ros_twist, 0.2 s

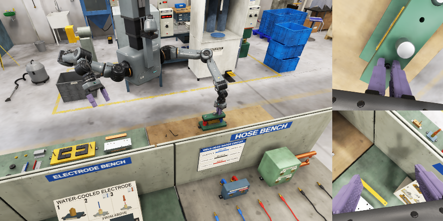R 301 -520 1444, 59 -1 -81, 34 -90 26, 94. L 560 371 984, 0 0 -100, -99 12 0, 13. Base. Camera 1206 -856 2072, -58 53 -62, 69 72 -3

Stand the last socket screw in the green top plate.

right_twist: {linear: {x: 0.000, y: 0.000, z: 0.000}, angular: {x: 0.00, y: 0.00, z: 0.00}}
right_gripper: {position: 0.094}
left_twist: {linear: {x: 0.000, y: 0.000, z: 0.022}, angular: {x: 0.00, y: 0.00, z: 0.02}}
left_gripper: {position: 0.013}
cmd_vel: {linear: {x: 0.000, y: 0.000}, angular: {z: 0.00}}
